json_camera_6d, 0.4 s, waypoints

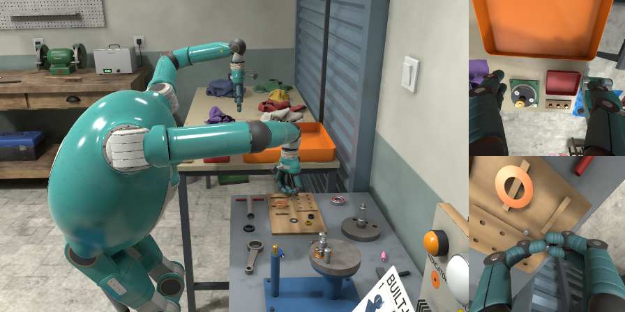R 195 135 1499, 2 92 39, -62 -30 73, 0, tips 0 -10 130, 12 6 131, -12 8 131. L 20 -222 1769, 3 92 38, 1 38 -93, 126, tips 0 75 145, 12 -74 147, -12 -74 147. Base. Camera 726, -2 -92 -38
{"right": {"position": [0.195, 0.135, 1.499], "rotation": [-0.786, 0.260, -0.561, -0.618, -0.295, 0.729], "gripper": 0.000, "thumb": [0.000, -0.010, 0.130], "index": [0.012, 0.006, 0.131], "middle": [-0.012, 0.008, 0.131]}, "left": {"position": [0.020, -0.222, 1.769], "rotation": [0.999, -0.033, -0.005, 0.008, 0.379, -0.926], "gripper": 0.126, "thumb": [0.000, 0.075, 0.145], "index": [0.012, -0.074, 0.147], "middle": [-0.012, -0.074, 0.147]}, "base": [0.000, 0.000, 0.000]}

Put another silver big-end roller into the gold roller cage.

{"right": {"position": [0.193, 0.116, 1.357], "rotation": [-0.846, 0.249, -0.472, -0.530, -0.298, 0.794], "gripper": 0.000, "thumb": [0.000, -0.009, 0.129], "index": [0.012, 0.005, 0.130], "middle": [-0.012, 0.006, 0.131]}, "left": {"position": [0.020, -0.222, 1.769], "rotation": [0.999, -0.034, -0.005, 0.008, 0.379, -0.925], "gripper": 0.126, "thumb": [0.000, 0.075, 0.145], "index": [0.012, -0.074, 0.147], "middle": [-0.012, -0.074, 0.147]}, "base": [0.000, 0.000, 0.000]}
